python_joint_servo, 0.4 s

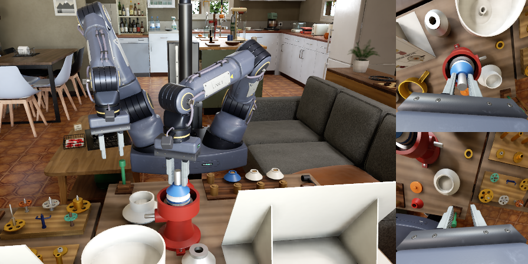R joints 0 5 0 115 -23 62 -4, 362 -261 203, 0 0 -100, 27 -96 0, 40. L joints -22 57 24 64 -36 79 26, 517 -74 184, 0 0 -100, -41 -91 0, 27. Torso joints 468. Base. Camera 1280 -121 614, -93 12 -36, 13 99 0
right.servo_j([-0.002, 0.095, 0.007, 2.008, -0.399, 1.079, -0.066])
right.gripper.move(0.040)
left.servo_j([-0.387, 0.992, 0.418, 1.111, -0.630, 1.372, 0.459])
left.gripper.move(0.027)
torso.move(0.468)
base.move(0.000, 0.000, 0.000)

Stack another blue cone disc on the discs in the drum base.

left.servo_j([-0.382, 1.000, 0.413, 1.130, -0.633, 1.346, 0.465])
left.gripper.move(0.024)
